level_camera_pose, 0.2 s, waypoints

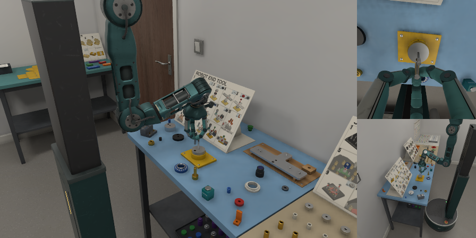R 55 564 994, -3 100 -2, 15 -1 -99, 0, tips 0 -10 151, 11 6 151, -2 1 150. Base. Camera 1529, -1 44 90, 100 2 0
R514641498497600498515499401000t500500500i500500500m500500500 B500500500

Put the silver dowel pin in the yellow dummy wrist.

R514647499498600499515499401000t501515490i480487485m509499495
